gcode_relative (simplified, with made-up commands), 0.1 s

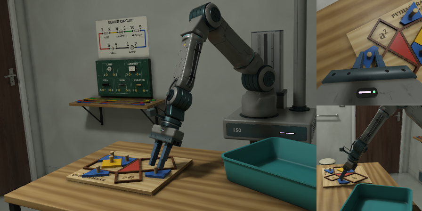R 645 -201 54, 47 -19 -86, -39 -92 -1, 32. Base. Camera 1598 325 443, -87 -46 -18, -46 89 -6

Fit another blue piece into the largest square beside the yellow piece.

G91 G1 X1.2 Y-0.4 Z-1.8
